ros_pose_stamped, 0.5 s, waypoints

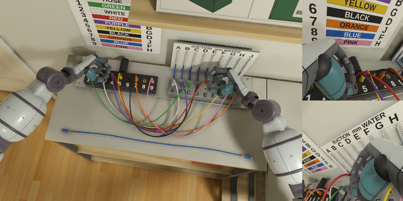R 940 -150 144, -1 92 -40, 100 2 1, 0, tips 24 49 135, 29 66 136, 9 56 78. L 934 260 83, 0 -70 -71, -100 -2 1, 0, tips 24 -49 134, 28 -66 136, 9 -56 78. Base. Camera 478 -9 1094, 34 6 -94, 16 -99 -1
right_pose: {position: {x: 0.9398, y: -0.1496, z: 0.1444}, orientation: {x: -0.585, y: -0.596, z: -0.387, w: 0.390}}
right_gripper: {position: 0.0000}
right_thumb: {thumb_x: 0.0241, thumb_y: 0.0486, thumb_z: 0.1345}
right_index: {index_x: 0.0285, index_y: 0.0659, index_z: 0.1358}
right_middle: {middle_x: 0.0088, middle_y: 0.0558, middle_z: 0.0784}
left_pose: {position: {x: 0.9338, y: 0.2596, z: 0.0828}, orientation: {x: 0.661, y: -0.648, z: 0.267, w: 0.269}}
left_gripper: {position: 0.0000}
left_thumb: {thumb_x: 0.0237, thumb_y: -0.0492, thumb_z: 0.1344}
left_index: {index_x: 0.0281, index_y: -0.0657, index_z: 0.1359}
left_middle: {middle_x: 0.0086, middle_y: -0.0564, middle_z: 0.0776}
base: {forward: 0.0000, left: 0.0000, turn_left: 0.000}

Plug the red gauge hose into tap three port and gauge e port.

right_pose: {position: {x: 0.9400, y: -0.1494, z: 0.1443}, orientation: {x: -0.586, y: -0.596, z: -0.387, w: 0.390}}
right_gripper: {position: 0.0004}
right_thumb: {thumb_x: 0.0258, thumb_y: 0.0606, thumb_z: 0.1275}
right_index: {index_x: 0.0299, index_y: 0.0556, index_z: 0.1295}
right_middle: {middle_x: 0.0088, middle_y: 0.0556, middle_z: 0.0777}
left_pose: {position: {x: 0.9338, y: 0.2599, z: 0.0825}, orientation: {x: 0.663, y: -0.650, z: 0.261, w: 0.262}}
left_thumb: {thumb_x: 0.0257, thumb_y: -0.0612, thumb_z: 0.1274}
left_index: {index_x: 0.0301, index_y: -0.0547, index_z: 0.1299}
left_middle: {middle_x: 0.0086, middle_y: -0.0564, middle_z: 0.0779}
